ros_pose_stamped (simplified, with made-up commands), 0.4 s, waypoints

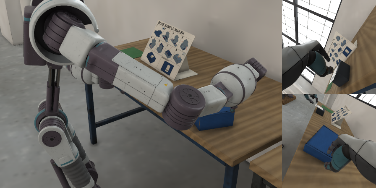R 716 -158 938, -1 0 -100, 2 100 0, 38, tips 21 29 153, 30 87 154, 6 87 154. L 368 358 937, 29 77 -56, -70 -22 -67, 12, tips 21 -35 153, 23 -81 154, 8 -54 93. Base. Camera -28 -1406 1741, 22 86 -47, 97 -26 -2
right_pose: {position: {x: 0.7158, y: -0.1583, z: 0.9382}, orientation: {x: -0.009, y: -1.000, z: 0.000, w: 0.003}}
right_gripper: {position: 0.0378}
right_thumb: {thumb_x: 0.0212, thumb_y: 0.0289, thumb_z: 0.1527}
right_index: {index_x: 0.0298, index_y: 0.0870, index_z: 0.1544}
right_middle: {middle_x: 0.0059, middle_y: 0.0872, middle_z: 0.1542}
left_pose: {position: {x: 0.3678, y: 0.3578, z: 0.9370}, orientation: {x: -0.780, y: 0.417, z: 0.059, w: 0.463}}
left_gripper: {position: 0.0121}
left_thumb: {thumb_x: 0.0213, thumb_y: -0.0352, thumb_z: 0.1529}
left_index: {index_x: 0.0233, index_y: -0.0811, index_z: 0.1544}
left_middle: {middle_x: 0.0085, middle_y: -0.0543, middle_z: 0.0932}
base: {forward: 0.0000, left: 0.0000, turn_left: 0.000}

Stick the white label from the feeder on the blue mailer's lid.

right_pose: {position: {x: 0.7168, y: -0.1584, z: 0.9396}, orientation: {x: -0.009, y: -1.000, z: 0.000, w: 0.002}}
right_thumb: {thumb_x: 0.0210, thumb_y: 0.0288, thumb_z: 0.1527}
right_index: {index_x: 0.0298, index_y: 0.0875, index_z: 0.1542}
right_middle: {middle_x: 0.0059, middle_y: 0.0866, middle_z: 0.1542}
left_pose: {position: {x: 0.3300, y: 0.4160, z: 0.9133}, orientation: {x: -0.777, y: 0.382, z: 0.076, w: 0.495}}
left_gripper: {position: 0.0123}
left_thumb: {thumb_x: 0.0213, thumb_y: -0.0351, thumb_z: 0.1529}
left_index: {index_x: 0.0232, index_y: -0.0815, index_z: 0.1545}
left_middle: {middle_x: 0.0084, middle_y: -0.0543, middle_z: 0.0936}
